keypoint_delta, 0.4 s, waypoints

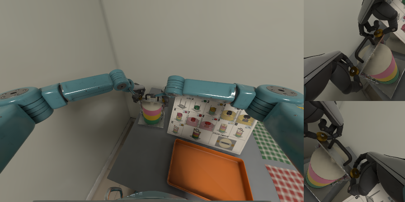R 76 436 416, 0 100 0, 2 0 100, 17, tips 12 25 107, 23 69 108, 6 45 72. L -75 440 442, 0 100 0, -49 0 -87, 13, tips 17 -27 106, 17 -66 108, 6 -45 63. Base. Head 0 46. Camera 629, 0 72 69, 100 0 0

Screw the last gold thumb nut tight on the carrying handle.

R500500500500500512500500488t494509499i506489499m500500500 L499499500507501511494501489t500496499i501508497m500500500 B500500500 E501500
